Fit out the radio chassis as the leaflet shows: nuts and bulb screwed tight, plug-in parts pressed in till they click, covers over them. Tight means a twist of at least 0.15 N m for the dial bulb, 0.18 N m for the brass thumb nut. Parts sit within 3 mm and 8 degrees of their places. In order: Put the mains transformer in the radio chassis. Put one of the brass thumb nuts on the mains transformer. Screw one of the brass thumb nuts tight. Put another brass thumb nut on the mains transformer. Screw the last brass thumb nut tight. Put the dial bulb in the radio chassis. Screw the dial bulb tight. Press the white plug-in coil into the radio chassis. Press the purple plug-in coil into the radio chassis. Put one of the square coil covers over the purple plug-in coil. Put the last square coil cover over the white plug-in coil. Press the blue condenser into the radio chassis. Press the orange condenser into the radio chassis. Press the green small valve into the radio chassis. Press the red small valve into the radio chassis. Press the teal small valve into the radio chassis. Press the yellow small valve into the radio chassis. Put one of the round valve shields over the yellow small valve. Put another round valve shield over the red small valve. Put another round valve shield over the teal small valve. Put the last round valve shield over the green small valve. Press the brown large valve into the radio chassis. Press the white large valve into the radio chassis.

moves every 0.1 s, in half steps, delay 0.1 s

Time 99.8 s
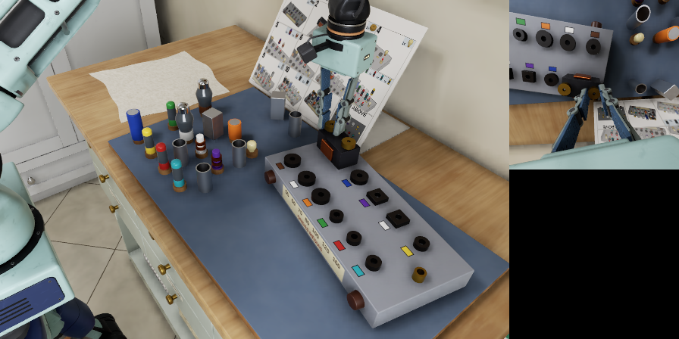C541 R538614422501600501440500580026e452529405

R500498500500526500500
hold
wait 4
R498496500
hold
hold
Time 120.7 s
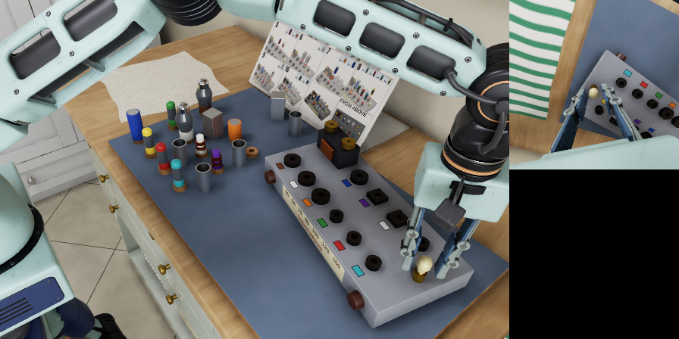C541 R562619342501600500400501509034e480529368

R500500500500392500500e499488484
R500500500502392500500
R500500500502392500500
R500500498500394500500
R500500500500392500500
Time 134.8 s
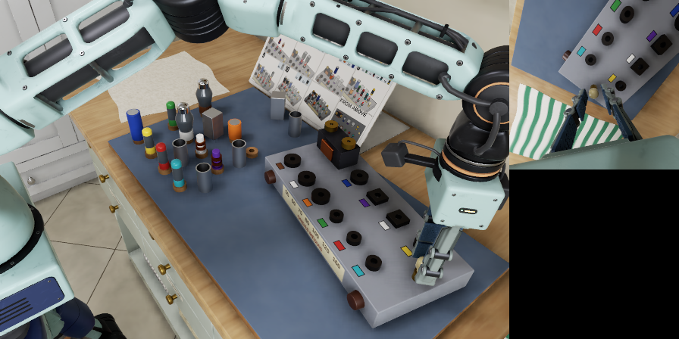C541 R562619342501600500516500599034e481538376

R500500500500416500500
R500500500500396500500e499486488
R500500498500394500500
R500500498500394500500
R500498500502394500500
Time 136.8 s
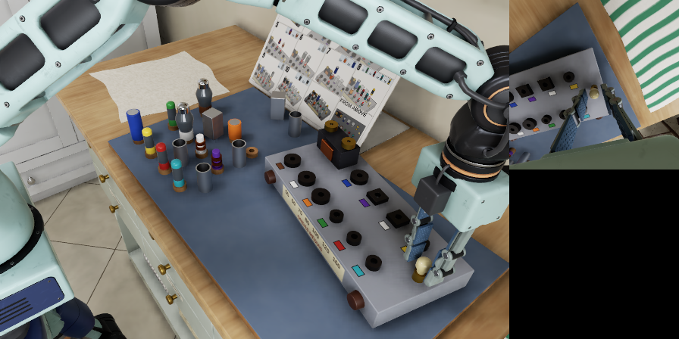C541 R562620342501600500563500423034e479523355

R500500498500394500500
R500500500500394500500
R500500502500392500500
R500500500500392500500
R500500498502396500500e499496480
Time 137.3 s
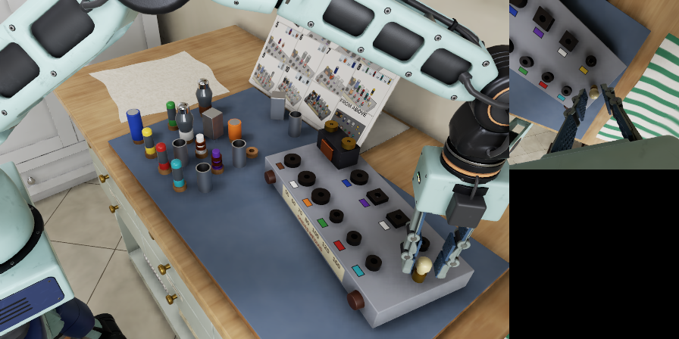C541 R562620342501600500599499513034e479521348

R500500500502416500500
R500500502500442500500
R500500500500470500500
hold
R500500500
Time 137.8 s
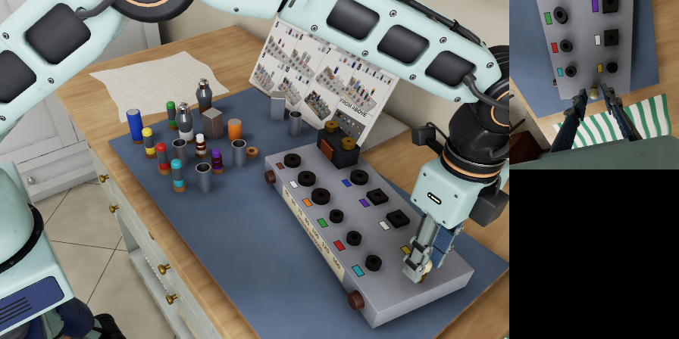C541 R562619342500600501582499557034e479521346

R500500500500500500466
hold
hold
hold
hold
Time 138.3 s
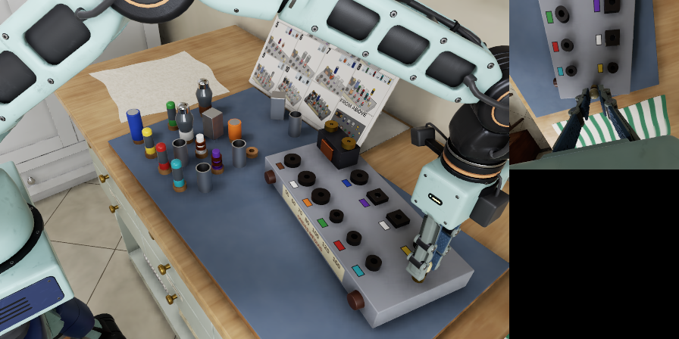C541 R562619342500600501582499557020e479521346

hold
R500500500500508500500
R500500500500546500500
R500500500500586500500
R500500500498604500500
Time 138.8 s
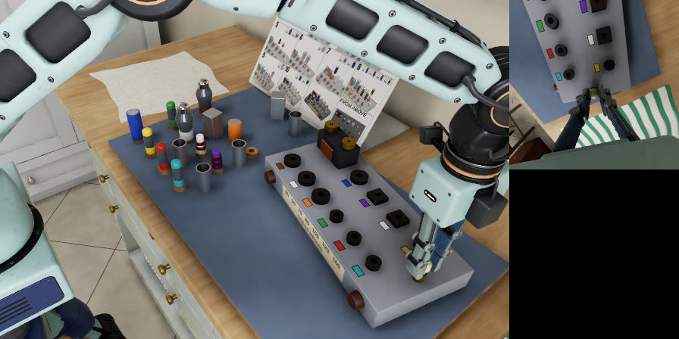C541 R562619342501600501597499526019e479521348

R500500500498606500500
R500500500500606500500
R500500500500606500500
R500500500500608502500
R500500500500608502500e502512530
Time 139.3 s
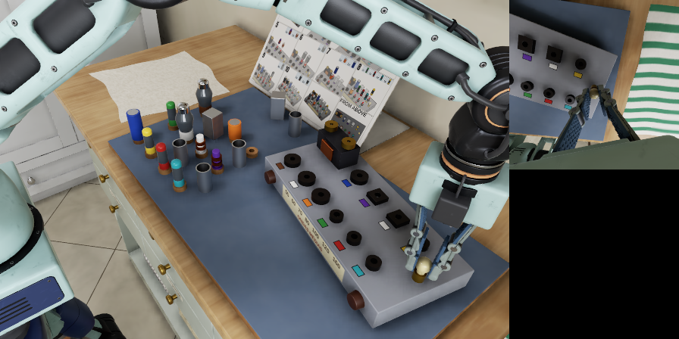C541 R562620342501600501573500432019e479522354

R500500500500606500500
R500500500498608500500
R500500500500608502500
R500500500500606502500
R500500500500608500500
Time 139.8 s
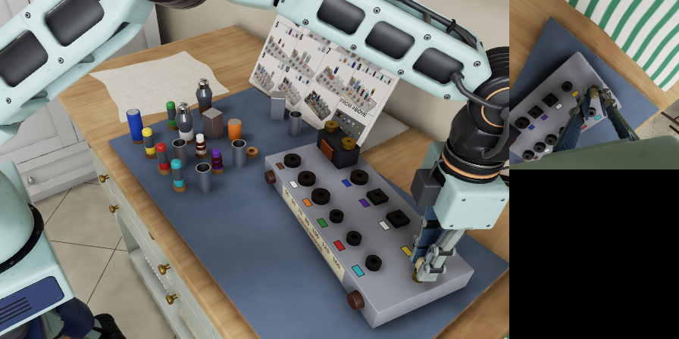C541 R562620342501600500472500404019e479525361

R500500500500610500500
R500500500500610500500e503518526
R500500500500608500500
R500500502500610500500
R500500502500604502500
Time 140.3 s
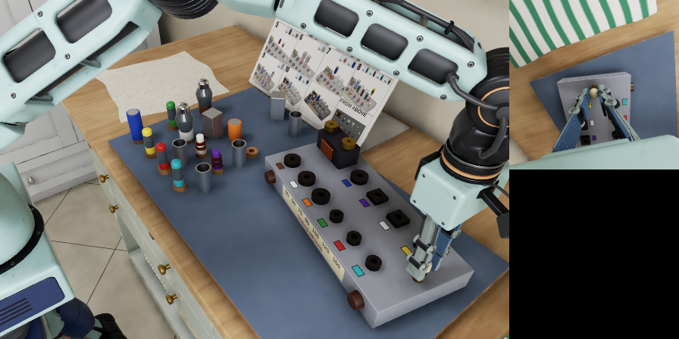C541 R562620342501600501404501473020e480529367

R500498502500564502500
R500498500500524500500
hold
hold
hold
hold
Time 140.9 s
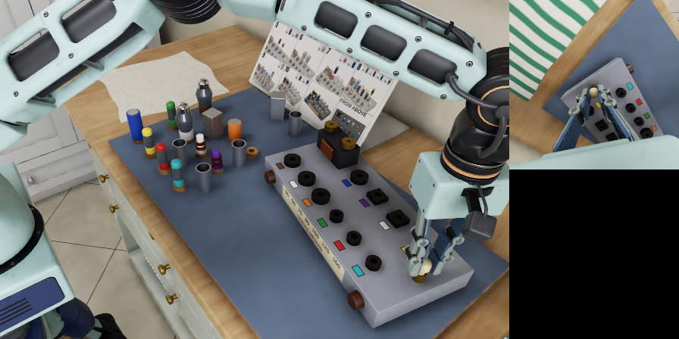C541 R562620342500600501400500491019e480530368

hold
hold
R500498498500502500515
hold
hold
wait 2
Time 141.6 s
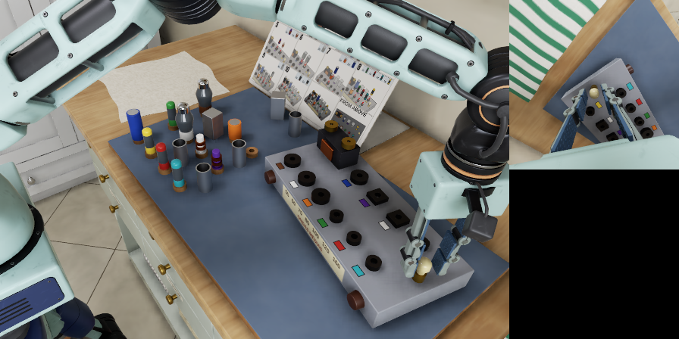C541 R562619342500600501400500492034e480530368

hold
hold
hold
R500502502
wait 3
R500474500
R494452506500498500509
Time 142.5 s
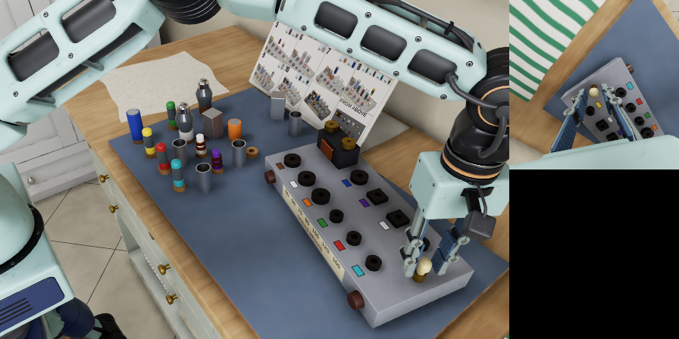C541 R562616342500600501400500492034e480529368

R473454525500488500500
R451472548500478500500
R437490563498472500500e439450547
R428500568500468500500e435452547
R424504570500466500500
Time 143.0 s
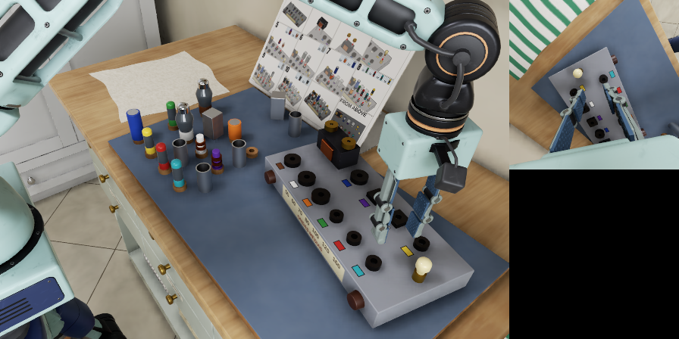C541 R548611355501600501404501471043e466516376

R424502568500466502500
R424502572500464502500
R424504572500464502500
R424504570500466502500
R424504572500466502500
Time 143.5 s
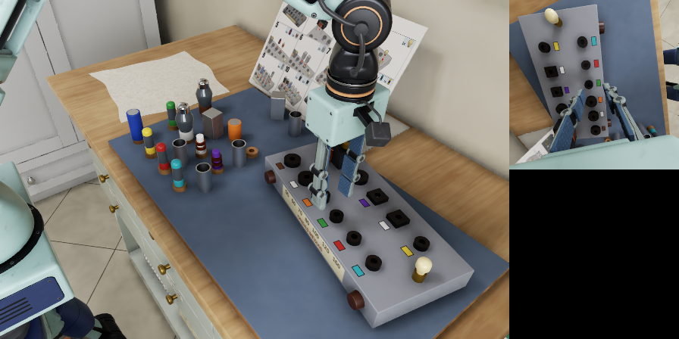C541 R525613377501600501421501438043e448504381

R426504572500466502500
R426504570500466502500
R424504572500466500500
R424504570500466500500e448482503
R424504572500466502500
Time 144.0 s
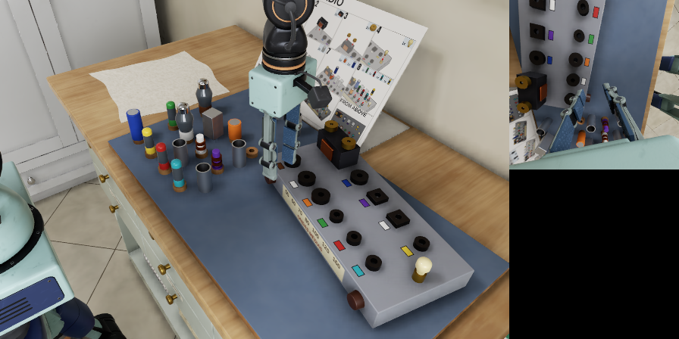C541 R504614396501600501446501416043e432497382

R424506572500466502500
R424504570500466502500
R424504572500466502500
R426504572500466500500
R426506570500466500500
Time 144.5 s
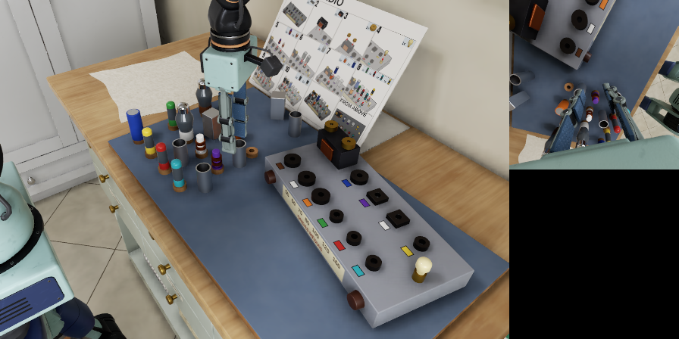C541 R484615416501600500476500403043e421494381

R424504570502466502500
R430506566502468502500
R449518547500476500500
R471526526500486500500
R489518511
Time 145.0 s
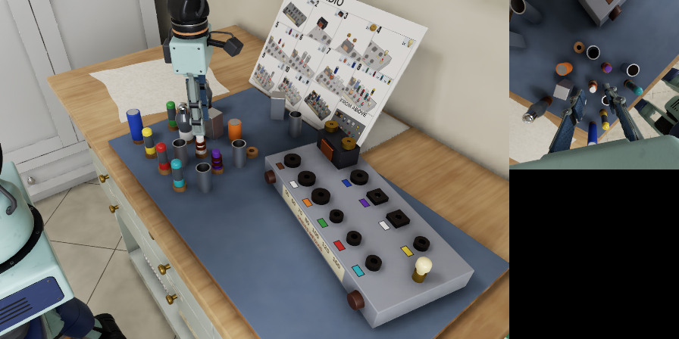C541 R470619430501600500498500400043e416495384

R498506504
hold
hold
R500512498
R500526498
R502544500
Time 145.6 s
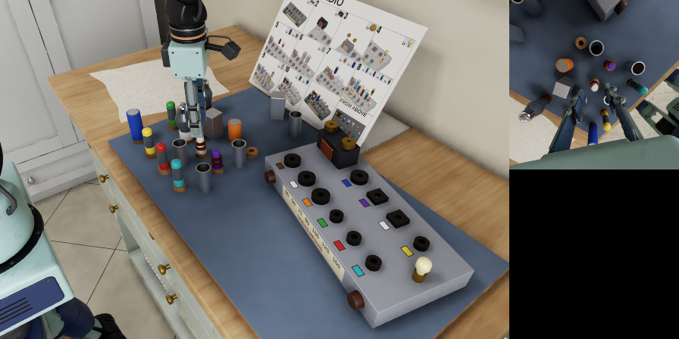C541 R470621429500600501497501400043e417496386

R500554502
R500546500
R500526500e503512518
R500510500
hold
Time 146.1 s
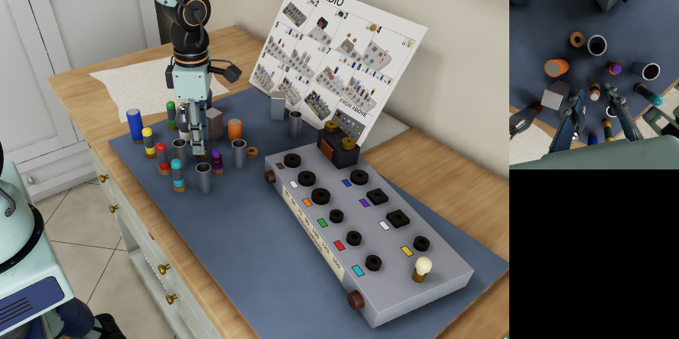C541 R470632430500600501497501400043e419500392

hold
R500500500500500500460
R500500500500500500460
R500500500500500500460
R500500500500500500466
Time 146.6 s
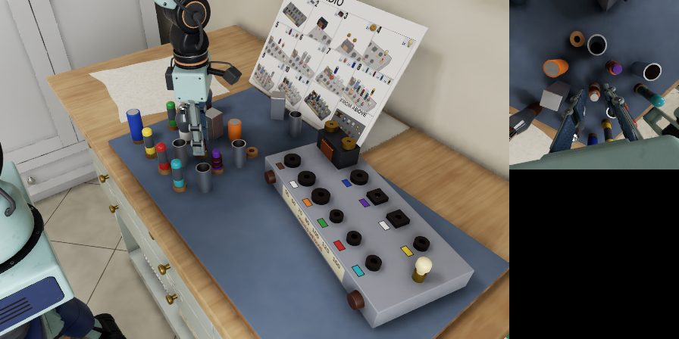C541 R470632430500600501497501400028e419500392

hold
hold
hold
hold
R500480500
